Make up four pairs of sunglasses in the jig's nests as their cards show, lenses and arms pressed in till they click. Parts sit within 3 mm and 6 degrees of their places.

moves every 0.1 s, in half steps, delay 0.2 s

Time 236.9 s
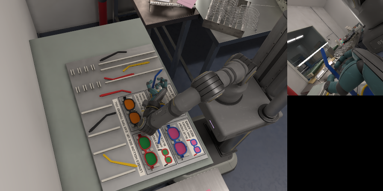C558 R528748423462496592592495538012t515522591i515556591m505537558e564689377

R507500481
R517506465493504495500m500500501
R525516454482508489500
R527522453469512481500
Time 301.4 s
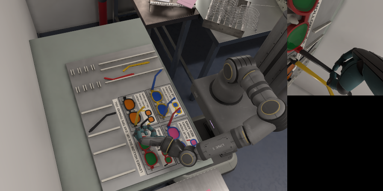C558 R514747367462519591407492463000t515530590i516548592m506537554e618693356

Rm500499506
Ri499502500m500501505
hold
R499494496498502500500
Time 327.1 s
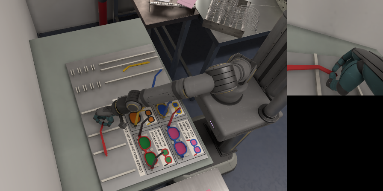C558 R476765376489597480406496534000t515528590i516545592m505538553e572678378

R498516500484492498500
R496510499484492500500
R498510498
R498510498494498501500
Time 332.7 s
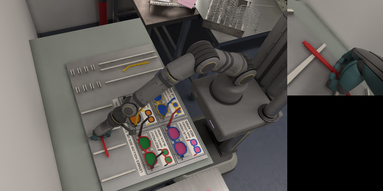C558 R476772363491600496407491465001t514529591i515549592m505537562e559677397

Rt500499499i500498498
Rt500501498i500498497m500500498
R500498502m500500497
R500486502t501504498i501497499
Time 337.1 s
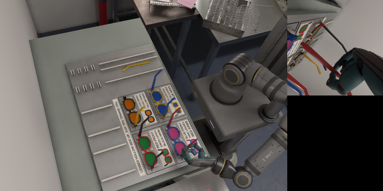C558 R557743347455507589410494456000t515529590i516546592m506537556e645695366

hold
hold
hold
R496498503
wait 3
R496506501504498499500
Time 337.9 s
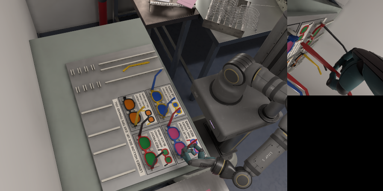C558 R556743347456507589410494456000t515529590i516546592m506537556e645695366

R496510499508498501500
R496512501
R498508500
R498508502
R498508500t500502500i501496498
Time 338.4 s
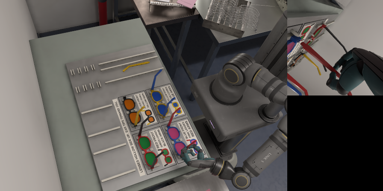C558 R556744347455504589411495455000t515529590i516546592m506537556e644697365

R498508500
R498508500
R498508502
R498508502
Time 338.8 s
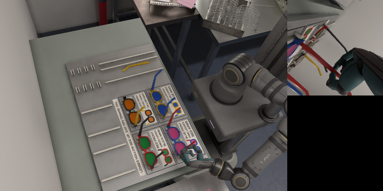C558 R556746347455503589411495455000t515529591i516545592m506537556e644698365

hold
hold
hold
Ri500498499
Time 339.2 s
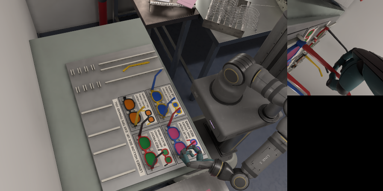C558 R556747347455504589411495455000t514529591i516545592m506537556e644699364

Rt500501500i500499500
Rt500499500i500501500
Rt500498500i500501500
Rt500498500i500502500
Rt500497500i500503500
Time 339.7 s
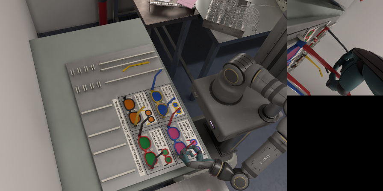C558 R556747347455504589411495455001t514528591i516546592m506537556e644699364

Rt500495500i499507500m500500501
Rt500495500i499508500m500500503
Rt500498499m500500505
hold
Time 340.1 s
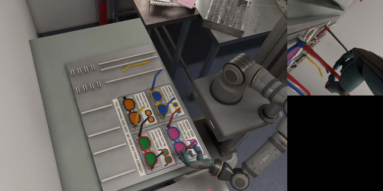C558 R556747347455504589411495455009t514523591i515553592m505537557e644699364

Rm500500503
Re481480495
Re462462490
Re446448488
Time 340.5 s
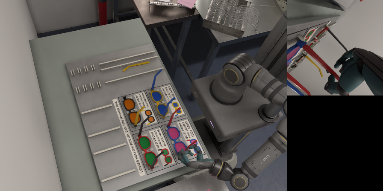C558 R556747347455504589411495455011t514523590i515556592m505536562e644698364

Re442450489
R501498494e450464491
R507496483e471484494
R520486473
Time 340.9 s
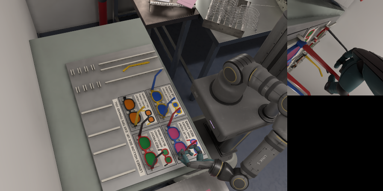C558 R556747347455504589411495455011t514523590i515556592m505536562e634689362

R533470467
R547444475
R553418490
R554404506
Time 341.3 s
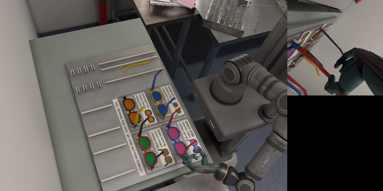C558 R561744342455504589411495455011t514523590i515556592m505536562e633688363

R549406515
R535428515
R518460509
hold
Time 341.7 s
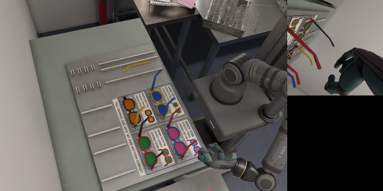C558 R571726342454504589411495455011t514523590i515556592m505536562e636675373

hold
hold
hold
R478500530490504498500t501501500i500499499
R456498557477508497500t500503499i500496498
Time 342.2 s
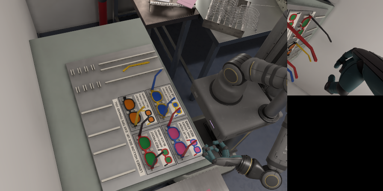C558 R572724343455504589411495455011t514523590i515556592m505536562e636674374

R436494585465512497500t500502501i500497500
R428492596459514498500t500501500i500499500e448432555
R423492603457516497500t501504499i501496499m500500498e433428567
R421492605457516497500t500499500i500499500m500500501
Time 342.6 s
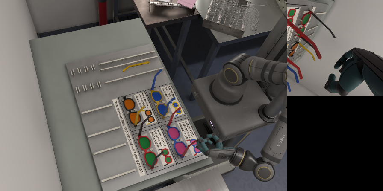C558 R566724351459514590409491460008t514525590i515553591m506536562e633669378

R421494605457516497500t500502499i500496499m499500500
R423500605457516497500t500500501i500501501m500500501
R425506605457514497500i500502501
R425514605459514496500
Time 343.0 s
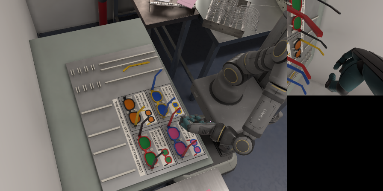C558 R552723370468540586405483473005t515526590i515551591m505536562e620656391

R425522605459514496500
R427528602459514496500
R427532602459514498500e436520633
R429536602459514498500e460526622
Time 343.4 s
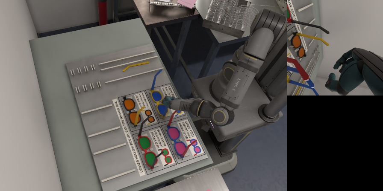C558 R539726389477562575403480487006t515526591i515553592m506536562e602650413

R428540600461514498500e482530604
R430544600461514498500e497528585
R432548597461514498500e501528571
R432554596461514498500e497528561
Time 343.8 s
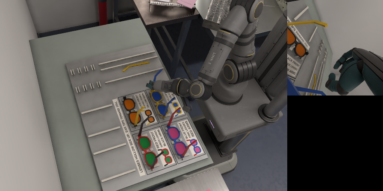C558 R526734407485580558402480501006t515526591i515553592m506536562e594654436

R433560593463512498500e491534558
R433562591465512499500e483542561
R435564591465512499500
R435566591465512499500
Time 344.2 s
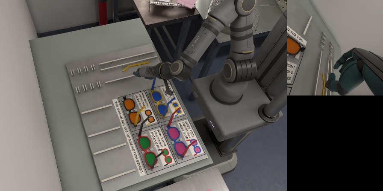C558 R514744424491592538402484514006t515526591i515553592m506536562e593660448

R435566591465512497500
R439562588465512499500
R447548575471510498500
R460534557480508499500
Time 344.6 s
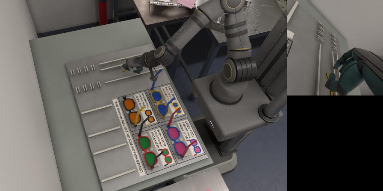C558 R503757440494598517404490525006t515526591i515553592m506536562e589670461

R477518532
R490506512496502501500
hold
R498498498
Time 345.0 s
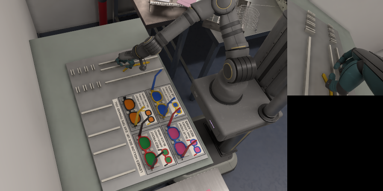C558 R496764451496600502405495531006t515526591i515553592m506536562e587679467

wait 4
R500498498
hold
hold
hold
R502522500498500500500
R504540501
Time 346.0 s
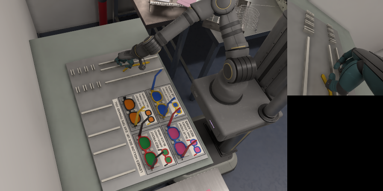C558 R495764451496600502405495531006t515526591i515553592m506536562e587679467

R505548503
R503540504
R500528502
R500520500500502502500
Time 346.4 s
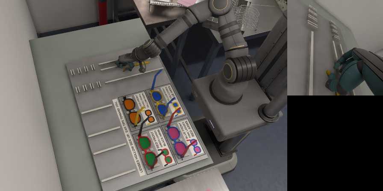C558 R496770451495600501405495531006t515526591i515553592m506536562e586683469

hold
hold
hold
Rt500502501i500497500
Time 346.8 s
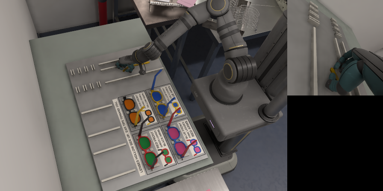C558 R496773451494600502405494532006t515527590i515553592m506536562e585686471

Rt500504500i500495500
hold
Ri500495500
Rt500503500i501495500
Rt500498500i500499500
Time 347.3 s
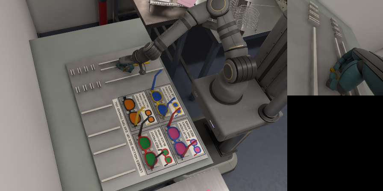C558 R496773451494600502406494532001t515529590i515549592m506536562e585686471

Rt500501499i500498498
Rt501503498i501496497m500500497
Rt501504498i501495497
hold
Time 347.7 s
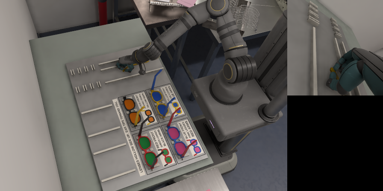C558 R496773451494600502406494532001t515529590i515548591m506536561e585686471

R500500498t501505498i501494498m500500497
hold
Rm500500497
R500500500
R500496500t500506498i501494497m500500497
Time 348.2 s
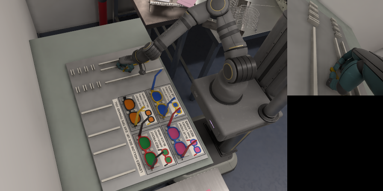C558 R496773451495600501406494532000t515529590i515548591m506537557e585686471

R500488500
R500476498
R498464500
R498458500m500501499
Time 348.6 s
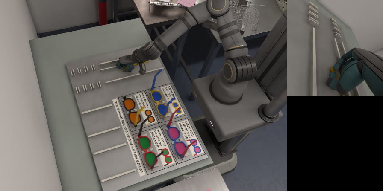C558 R496772451495600501406494532000t515529590i515548591m506537554e585685470

R498470500
hold
R500496500
hold
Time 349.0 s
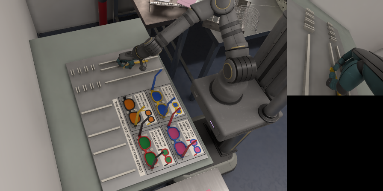C558 R496766451495600501406494532001t515529591i516547591m506537553e587681469

hold
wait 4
R498500502
hold
hold
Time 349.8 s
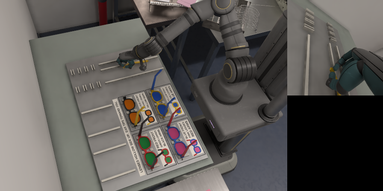C558 R496766451495600501406494532001t515529591i516547591m506538553e587681469

hold
R508476499503490493500
R518452499506480487500
R528446498509468480500
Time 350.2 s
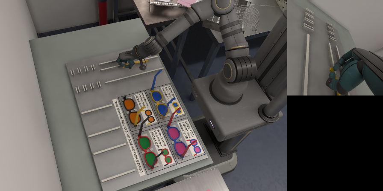C558 R496766452495600501405495532001t515529591i516547591m506538553e587681469

R531460493511458478500t499507496i501495498
R531480489509450480500t500504498i501496498
R528494486508444487500t500503499i500497499
R524502484505442493500t500502502i500499502m500499509
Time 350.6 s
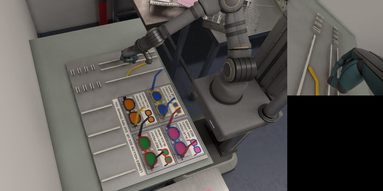C558 R501757451505600507401505512000t515534588i516543589m506537553e592674465

R522504483504442499500
R520504483503442504500t500503501
R518504485501446506500t500501499i500498499
R513504490501464504500t500502498i500497498m500500499
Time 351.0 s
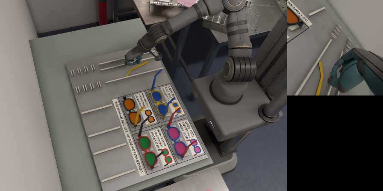C558 R507757448504599513404508472000t515534591i516544592m506536561e599680472

R505502495500482502500m500500498
Rm500500497
hold
Rm500500498
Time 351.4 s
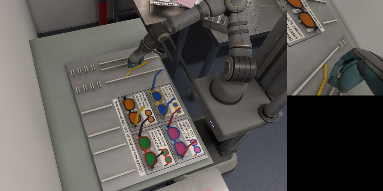C558 R508758447500599514410506457000t514534590i516543591m506536560e602685475

R497490507500502502500i500498499
R493464523505510507500t501499500i500502500m500500501
R492436542508516515500t500494500i499508500
R492414556511522521500t500492500i499510500
R493402562512526523500m499500502
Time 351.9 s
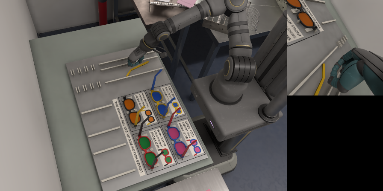C558 R508756448499599515409505458000t515534590i516543591m506536558e603684475

R495396561514526524500m499500503e550456468
R499394557516526524500e547458464
R502392552518526524500e546458458
R506390550518526524500
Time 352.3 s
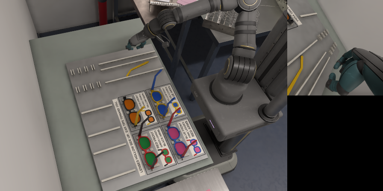C558 R506739459488597523404495473006t514526590i515553591m505536561e611676469

R509388543520526523500
R511386535522526525500e540460445
R514384524524526525500
R510388513528526524500
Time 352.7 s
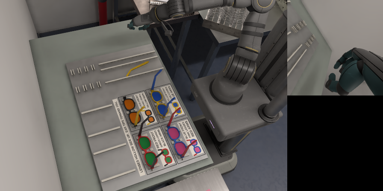C558 R507718469479591536402482487007t514526590i515554591m505536562e620668461

R501396496536530523500e505454428
R484430476537530519500
R464494461532526509500
R451558459520520499500
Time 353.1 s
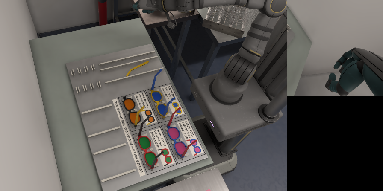C558 R509695472474577559406467501007t514526590i515554591m505536562e623658447

R454600467505514491500
R466614479492510489500
R478616487484506488500
R486616490478506489500
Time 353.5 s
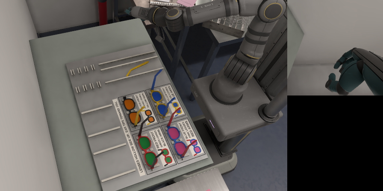C558 R502702467481569569406467508007t514526590i515554591m505536562e611652434

R493616491474506490500
R500620490468508491500
R504624485464510491500
R509622478459512494500
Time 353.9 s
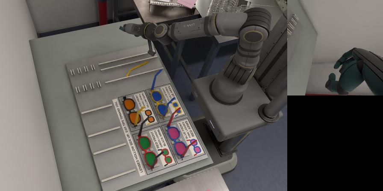C558 R499724464489578561405474515007t514526590i515554591m505536562e593652408

R510618472453514495500
R511608466447514500500
R510594462446516502500
R508574460448518506500
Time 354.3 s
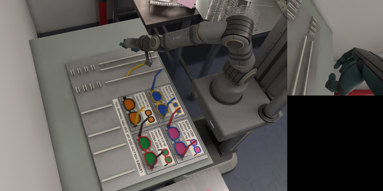C558 R501747460496591541405484527007t514526590i515554591m505536562e581656408

R504552463454516505500
R502532471466512505500
R500514484480506503500
hold
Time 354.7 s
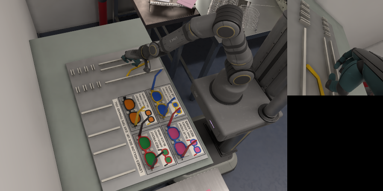C558 R503762452497599511409493541007t514526590i515554591m505536562e577658421

hold
hold
R498520502
R498540502e482518541
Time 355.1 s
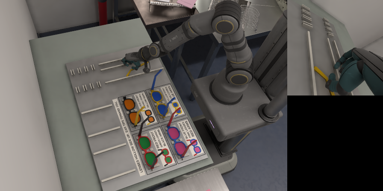C558 R503764450496600502410495543007t514526590i515554591m505536562e577658425

R499546504
R498536502
R498526500
R498518498500500502500
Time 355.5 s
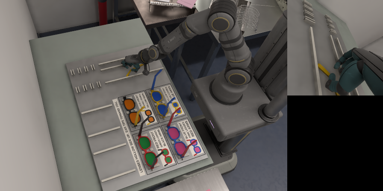C558 R503771450496600502410495544007t514526590i515554591m505536562e574662431

R498510500
hold
hold
Rt500502501i500497500
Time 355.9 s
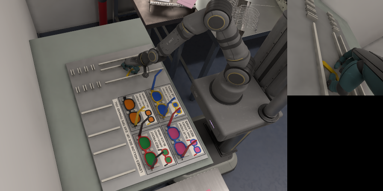C558 R503773450495600502410494543007t514526590i515554591m505536562e573663433

Rt500504501i500495500
hold
Ri500495500
Ri500495500
Rt500503500i500495500
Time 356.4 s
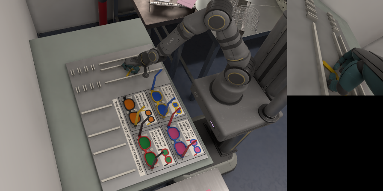C558 R503773450495600502410494543004t514527590i515550592m505536562e573663433

Rt500504500i501495500
Rt500504500
Rt500501499i500499499
Rt500503498i500497498m500500499
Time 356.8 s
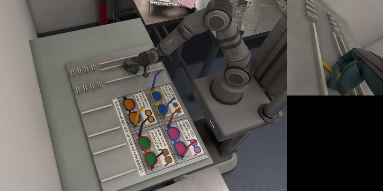C558 R502773450495600502410494543000t514529591i516546592m505536562e573663433

Rm500500497e499502508
R500502500i501496498
Rt501504498m500500497
R500500500e503502508
